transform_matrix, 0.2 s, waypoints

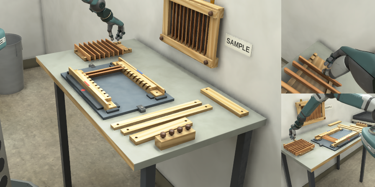R 661 -409 60, 11 11 -99, 67 -74 -1, 11, tips 15 34 124, 21 60 125, 4 61 125. Base. Camera -1264 -961 763, 87 18 -46, 22 -98 1
matrix: 0.731 0.675 0.106 0.661 0.666 -0.738 0.109 -0.409 0.151 -0.009 -0.988 0.060; gripper: 0.011; thumb: 0.015 0.034 0.124; index: 0.021 0.060 0.125; middle: 0.004 0.061 0.125
base: 0.000 0.000 0.000

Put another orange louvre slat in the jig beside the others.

matrix: 0.727 0.677 0.112 0.663 0.669 -0.736 0.104 -0.407 0.153 -0.001 -0.988 0.050; thumb: 0.014 0.034 0.124
